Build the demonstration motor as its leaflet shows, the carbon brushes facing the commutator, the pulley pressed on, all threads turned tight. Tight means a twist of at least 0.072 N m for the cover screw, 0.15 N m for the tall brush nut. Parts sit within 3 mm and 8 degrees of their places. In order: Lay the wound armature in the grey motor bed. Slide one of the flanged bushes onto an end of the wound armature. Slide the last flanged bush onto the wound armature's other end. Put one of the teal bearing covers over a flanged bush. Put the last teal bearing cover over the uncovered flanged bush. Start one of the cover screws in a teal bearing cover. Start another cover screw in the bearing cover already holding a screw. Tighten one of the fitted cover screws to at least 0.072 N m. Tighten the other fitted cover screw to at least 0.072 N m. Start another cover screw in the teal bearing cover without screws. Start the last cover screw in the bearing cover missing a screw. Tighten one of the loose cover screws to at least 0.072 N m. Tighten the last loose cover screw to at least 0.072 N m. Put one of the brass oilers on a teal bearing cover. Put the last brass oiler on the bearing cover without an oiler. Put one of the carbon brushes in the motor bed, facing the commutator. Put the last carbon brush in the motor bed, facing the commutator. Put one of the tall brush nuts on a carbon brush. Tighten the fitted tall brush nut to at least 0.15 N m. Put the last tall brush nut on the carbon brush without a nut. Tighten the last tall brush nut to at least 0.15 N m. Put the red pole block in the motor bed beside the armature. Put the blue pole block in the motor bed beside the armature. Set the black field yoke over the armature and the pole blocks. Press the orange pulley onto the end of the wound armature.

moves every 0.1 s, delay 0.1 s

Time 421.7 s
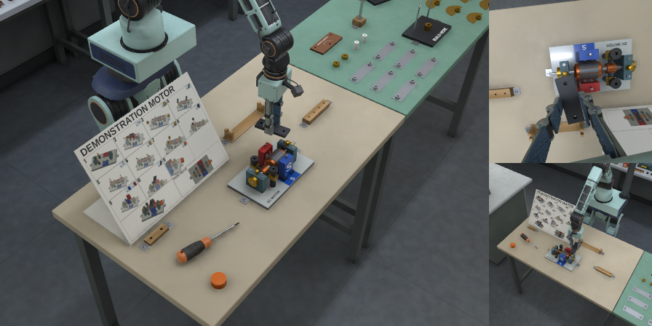C545 R519793582499600502449501414036e471661623

R505500463498510499500
R503510477499506499500
R502511489499503500500
R500506496
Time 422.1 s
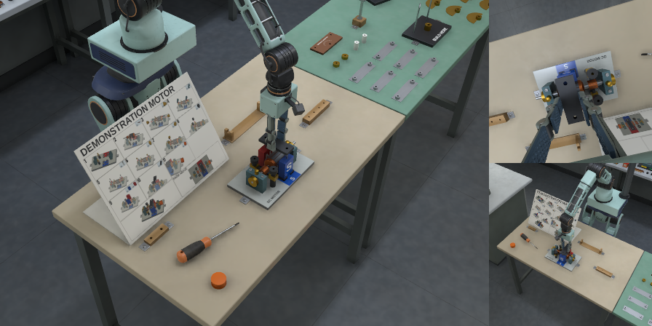C545 R520795567499600501438500421036e474667616

R500501500
hold
hold
hold
hold
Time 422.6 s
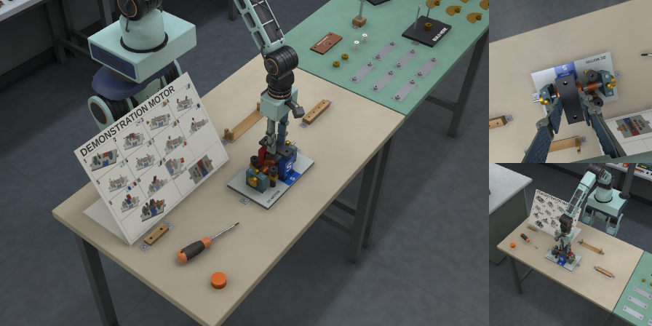C545 R521796567499600500438500422036e475669615

R500501501
R500503501
R500504501
R500504500
R500505500
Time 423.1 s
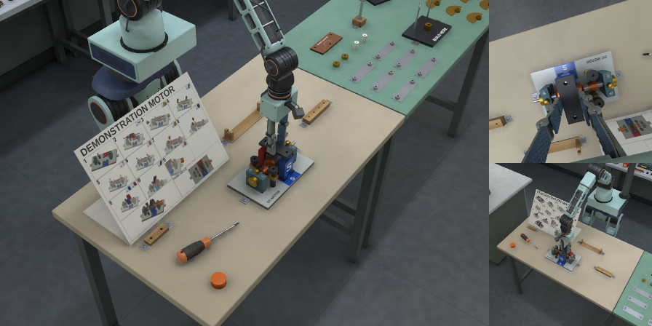C545 R521797567499600500438500422036e476669615

R500505500
R500504500
R500504500
R500505500
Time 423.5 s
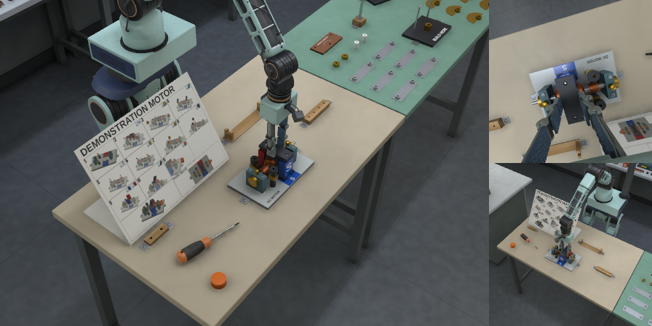C545 R521799567499600500438500422036e476670614

R500504500
R500502500
hold
hold
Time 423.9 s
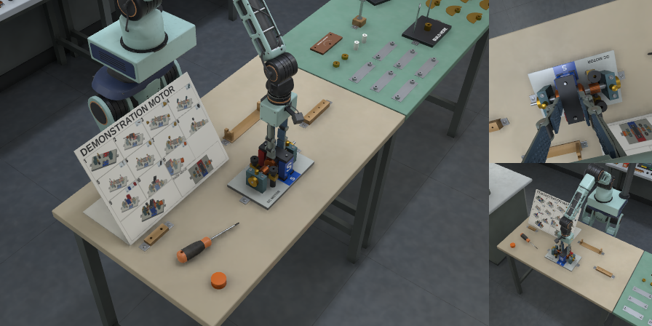C545 R521801567499600501438500422036e477671613

R500500500
hold
hold
hold
R500499500
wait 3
R500500500500500500518
hold
hold
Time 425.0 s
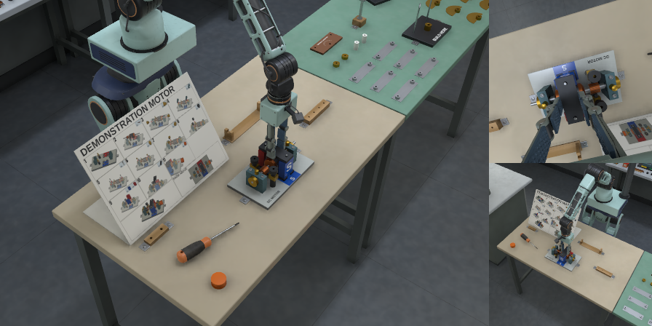C545 R521801567499600500438500422036e477671614

hold
hold
R500492500500501500500
R500482499500502500500
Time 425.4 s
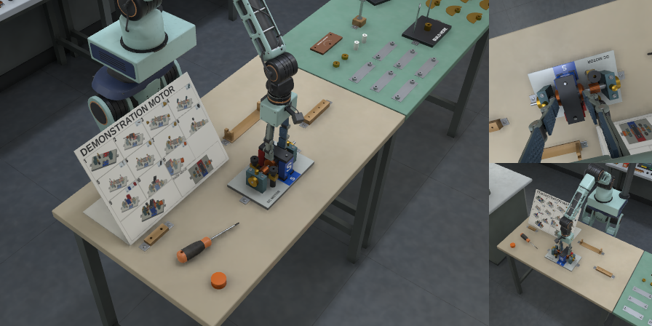C545 R521801567499600500438500422054e477671614

R495479489500510500500
R488482474500519500500
R482491460501529500500
R479502452501537500500
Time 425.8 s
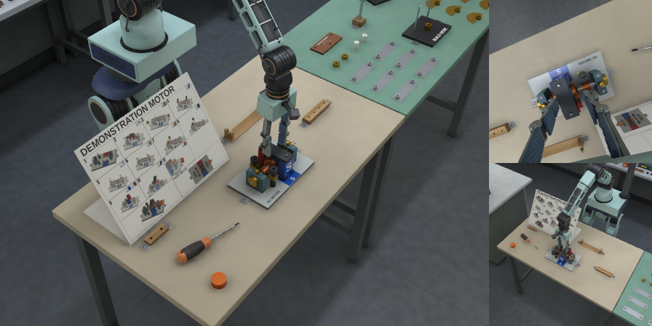C545 R518793562500600500426500433054e474668614

R478508449501543500500
R478509449501546500500
R480508453504546500500
R482507456509545499500
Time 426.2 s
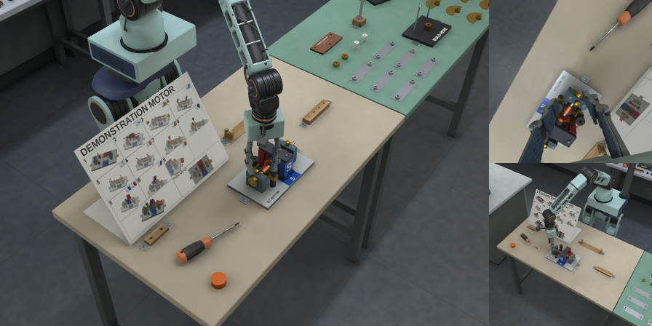C545 R509795540500600503400500490054e475677603

R482507458511545497500
R483507460512544494500
R484506462511542491500
R484506461510542489500
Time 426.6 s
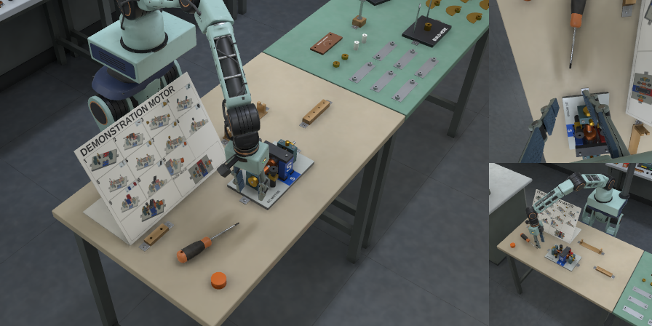C545 R500798519513598518422499562054e466697582

R485506461509542487500
R485506461507541485500
R485506459504540484500
R484506456502541482500
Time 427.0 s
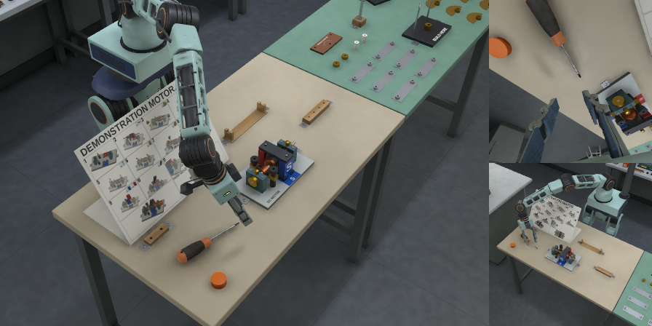C545 R493801502542590513474499596054e451703572

R484506455499540482500e474495492
R481506452497540483500e476494495
R481508453495536485500e478498495
R481510456494531488500
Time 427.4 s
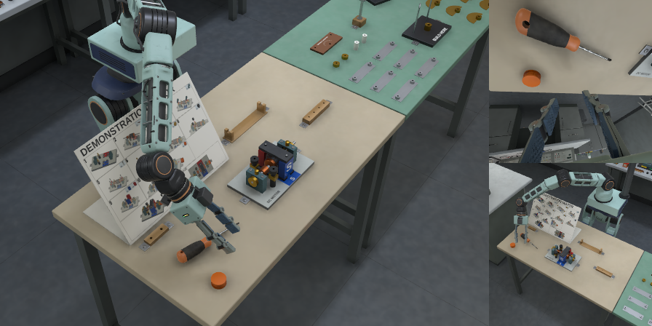C545 R487803484561578486525498597054e443703569

R486514469495522492500
R492517483496514496500
R497515492497508499500
R500508499
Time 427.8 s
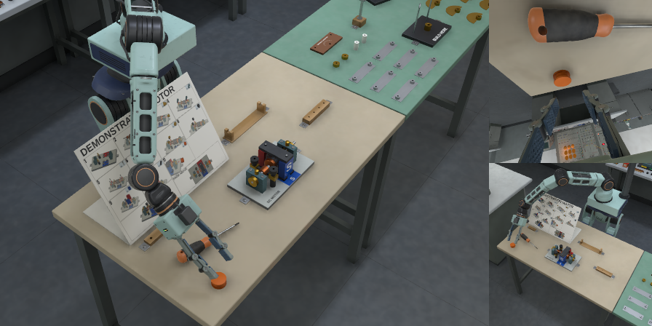C545 R481809470562567459557498582054e436706566

hold
R500500500500500500500
hold
hold
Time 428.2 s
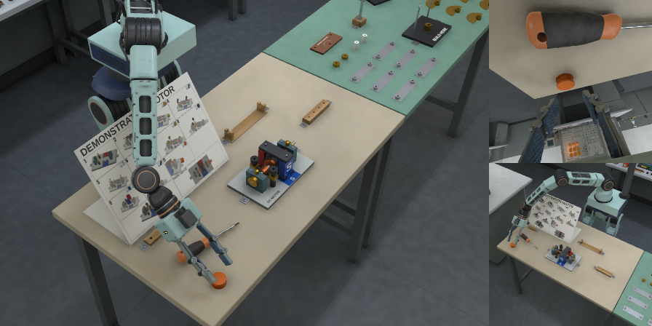C545 R481811469561567457559499581054e435707566

R499511500
R498522499
R498525499
R499517500
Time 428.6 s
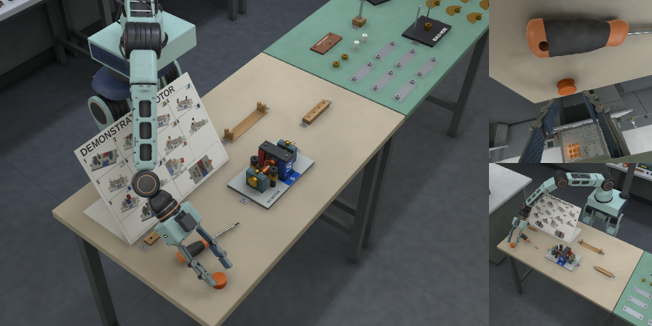C545 R480816469561567457559498581054e435711565

R500509501
hold
hold
R501500500500500500460
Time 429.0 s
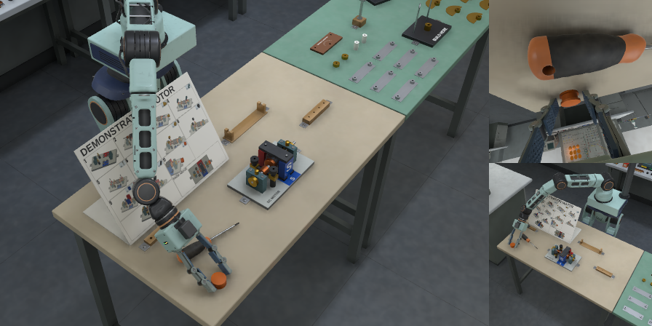C545 R480820469561567457559499581054e434715564

R501500500500500500460
R500500500500500500460
R500500500500500500460
R500500500500500500490
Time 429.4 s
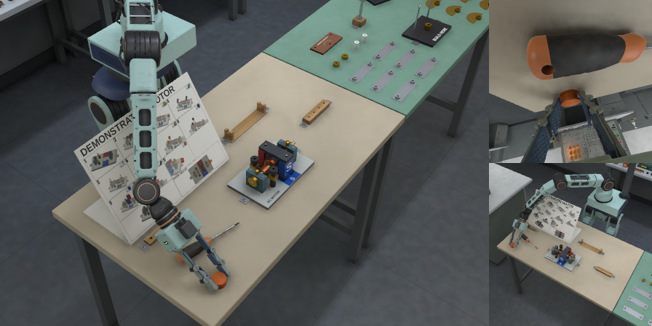C545 R480820469561567457559499581039e434715564

R500500500500500500490
R500498500500500500490
R500488501500499501500
R501476502501498502500
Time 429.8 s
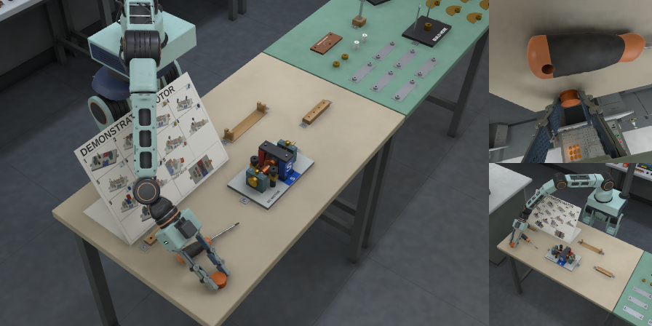C545 R480818469561567457558499581038e434713565

R503465506503495505500
R505457510505492507500
R510452519506490509500
R514452529506488511500
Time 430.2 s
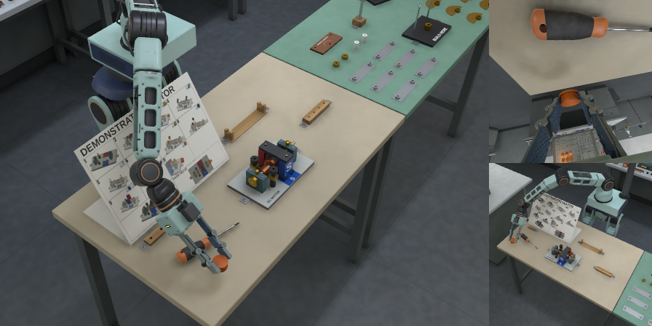C545 R482803473559573466551499586038e438703568

R518459538507486513500e531467524
R522466545507485515500
R525475549506484516500
R525481552506483517500
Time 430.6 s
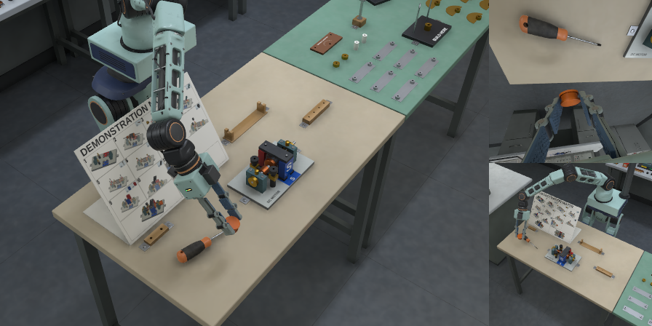C545 R490786490548586483533500595038e451688578

R526486553505482519500
R527491554504481520500
R526495555502481520500
R526497555501481520500
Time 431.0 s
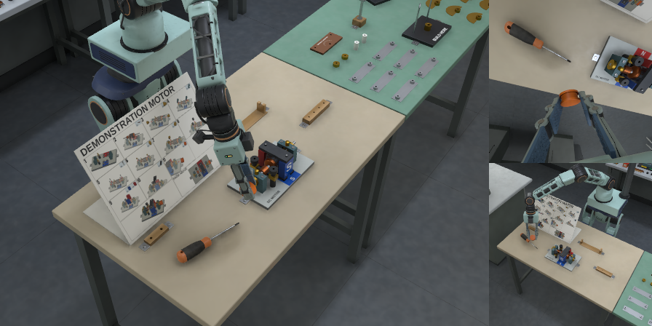C545 R502781513525597499506500600038e465680592

R527498555499481520500
R528500555498481521500
R527500554496481520500
R526500553495481519500
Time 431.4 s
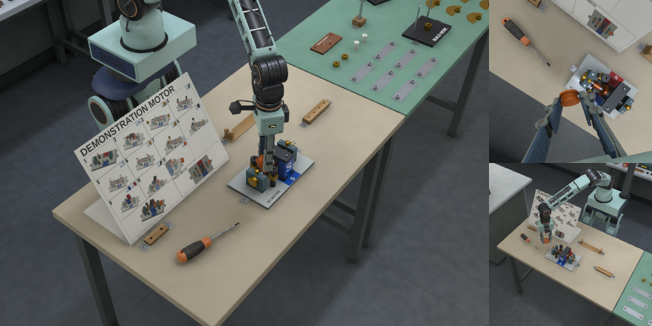C545 R514780540492600498474500596038e483677614

R526500554494481519500
R527502553493482518500
R527505552492483516500
R527508552491484515500
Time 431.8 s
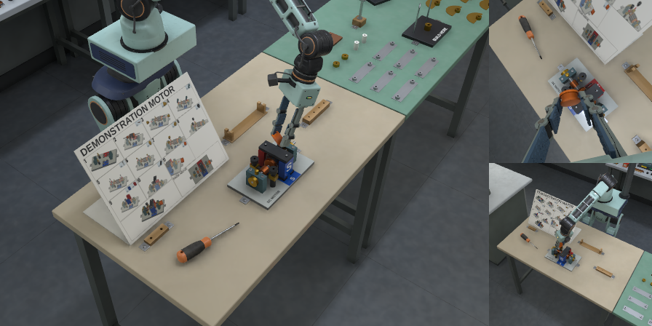C545 R525780560471594484451500587038e492679631

R526514551490485513500
R526521549491485512500e518529550
R522531543491486510500e517535544
R519540537491488509500
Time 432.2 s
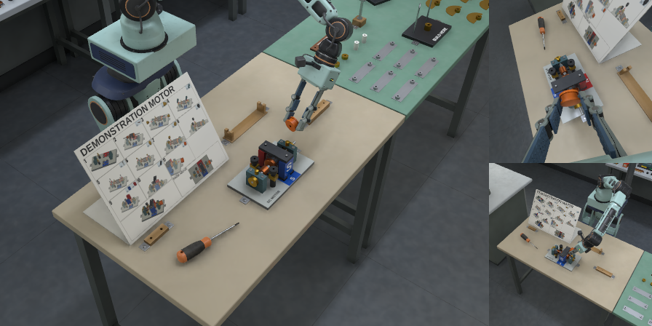C545 R536788582459583463432500573038e500689653

R513543526493490507500
R509545517495492505500
R505538508497495502500
R502528503499498500500
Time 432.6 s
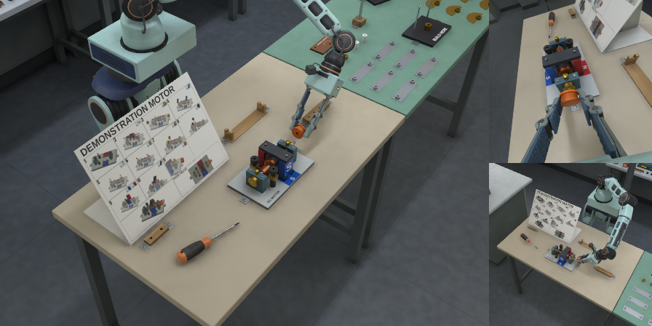C545 R541806592457574449423499563038e506706665

R501515501
R500506500500500500500
hold
hold
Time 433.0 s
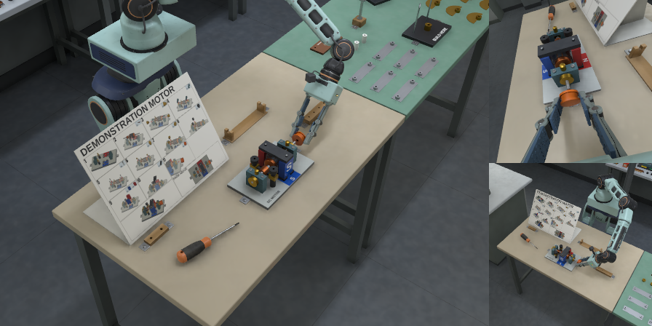C545 R541812593458574448422500563038e507712666

hold
R499500500
R498500499
R497499498
R496499497
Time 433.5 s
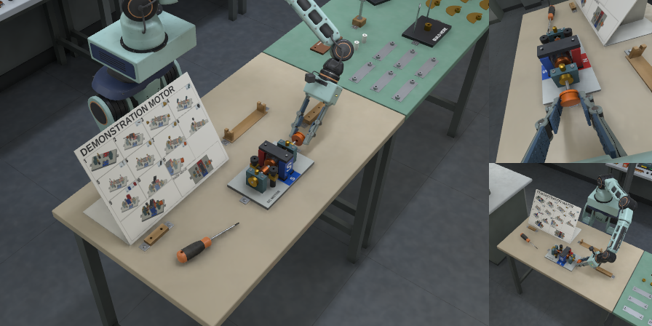C545 R541812593458574448422500563038e507712666

R497500496
R497500496
R497500496
R497500496
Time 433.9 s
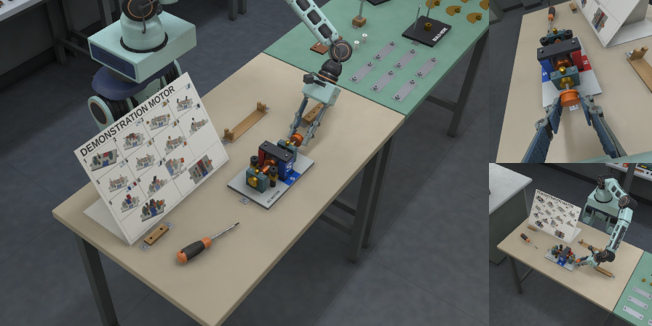C545 R540812591458574448422500563038e507711666

R497500496
R497500496
R497500496
R497500496
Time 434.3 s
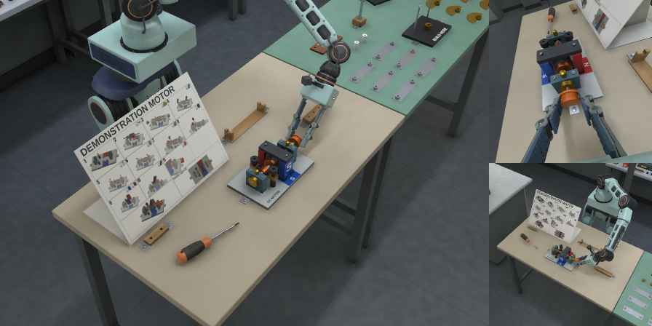C545 R538812589458574448422500563038e507711665

R497499496
R497499496
R496500495
R496500495
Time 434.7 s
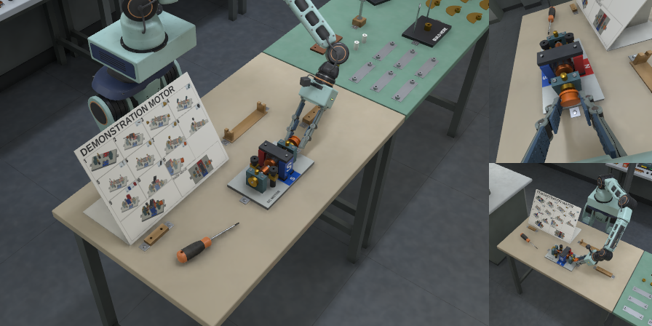C545 R537812588458574448422500563038e507710665

R495500494
R494500493
R493500492
R500500499500500500500
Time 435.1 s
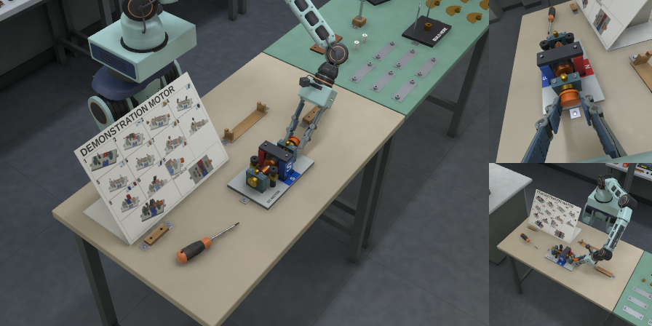C545 R537812588458574448422500562038e507709665

hold
R499500499
hold
hold
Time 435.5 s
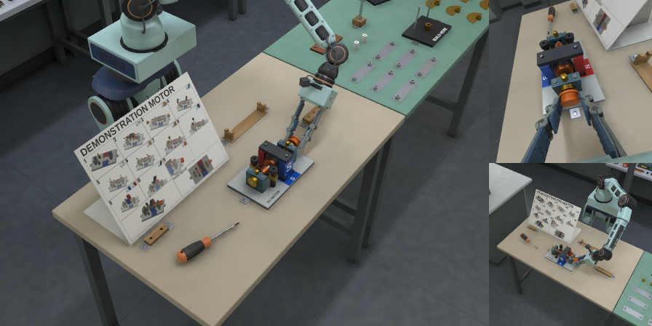C545 R537812588458575448422500563038e507710665

hold
R500500500
R502500502499500501500
R503500504
R504500505
hold
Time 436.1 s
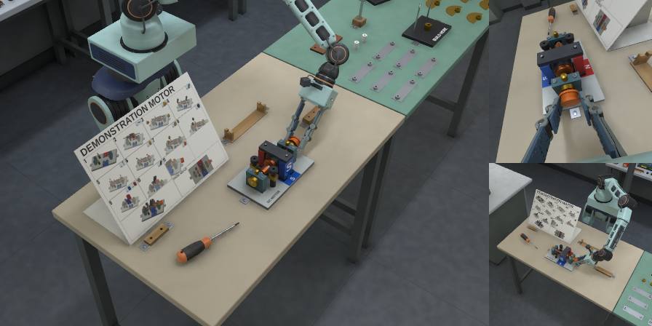C545 R537812588458574448422500563038e507710665

hold
hold
R500500500500500500500
hold
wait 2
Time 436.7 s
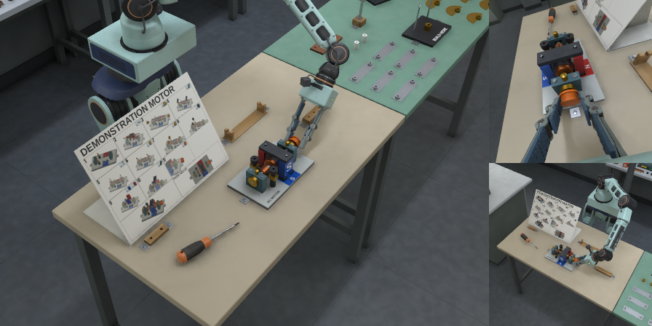C545 R537812588457574447422500563038e507711665

R501500501500500500520
hold
hold
hold
hold
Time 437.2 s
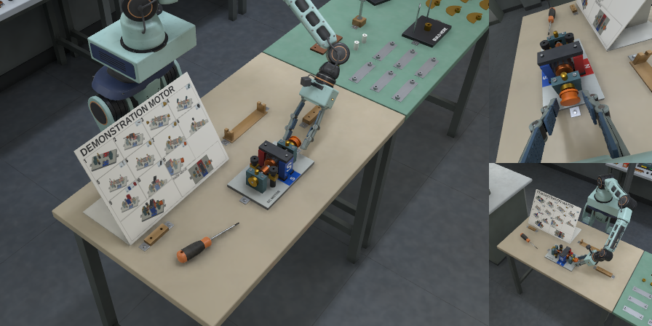C545 R538812588457574447422500563058e507711665

hold
R502497503
R507490509
R511481515
R512472516
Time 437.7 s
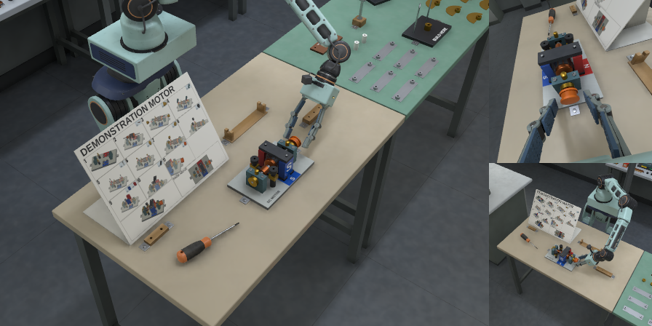C545 R539810590457574447422500563058e507710666

R511465514
R509459511
R507457509500500500500
R505458507
